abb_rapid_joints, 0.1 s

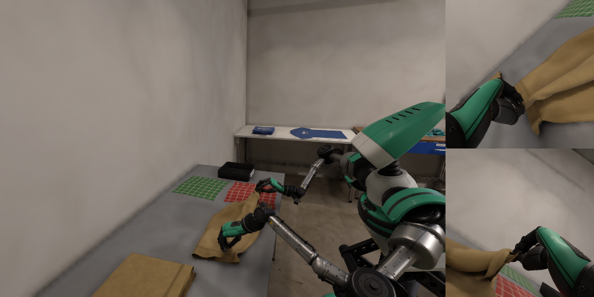R joints 102 73 -124 125 -53 -66 129, 577 -237 107, 91 7 -41, 41 3 91, 0, tips 12 49 121, 23 51 124, 3 57 126, -12 49 122, -27 51 109. L joints 75 44 -58 95 44 -65 37, 670 178 70, 16 -2 -99, -98 15 -16, 0, tips 15 -44 122, 19 -59 125, 3 -57 125, -13 -52 122, -28 -54 109. Torso joints 165. Base. Camera 540 884 681, 20 -94 -29, -98 -20 -1
T_ROB_R: MoveAbsJ [101.7,73.3,-123.7,125.1,-53.3,-65.9,129.0], vmax, fine, tool0;
T_ROB_R: g_MoveTo 0.0;
T_ROB_R: Set_thumb [12.3,48.8,121.2];
T_ROB_R: Set_index [23.3,51.2,124.4];
T_ROB_R: Set_middle [3.3,57.1,126.0];
T_ROB_R: Set_ring [-12.3,49.0,121.8];
T_ROB_R: Set_little [-27.5,51.4,109.0];
T_ROB_L: MoveAbsJ [75.2,44.4,-57.5,94.6,44.2,-64.6,36.7], vmax, fine, tool0;
T_ROB_L: g_MoveTo 0.0;
T_ROB_L: Set_thumb [15.3,-43.7,121.7];
T_ROB_L: Set_index [19.0,-59.0,125.3];
T_ROB_L: Set_middle [3.4,-56.8,125.4];
T_ROB_L: Set_ring [-12.5,-51.8,121.6];
T_ROB_L: Set_little [-28.0,-54.0,109.1];
Set_torso [164.8];
Set_base [0.0,0.0,0.0];

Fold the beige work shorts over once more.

T_ROB_R: MoveAbsJ [100.5,74.7,-124.5,126.0,-55.1,-65.1,129.7], vmax, fine, tool0;
T_ROB_R: Set_thumb [18.7,72.0,108.3];
T_ROB_R: Set_index [19.9,37.8,117.5];
T_ROB_R: Set_middle [4.5,45.8,120.5];
T_ROB_R: Set_little [-27.4,51.3,109.0];
T_ROB_L: MoveAbsJ [74.0,45.3,-57.5,96.0,43.2,-63.6,37.6], vmax, fine, tool0;
T_ROB_L: Set_thumb [18.7,-67.7,109.2];
T_ROB_L: Set_index [19.5,-41.0,118.1];
T_ROB_L: Set_middle [4.3,-47.4,121.3];
T_ROB_L: Set_ring [-12.5,-51.7,121.6];
T_ROB_L: Set_little [-27.9,-54.0,109.1];
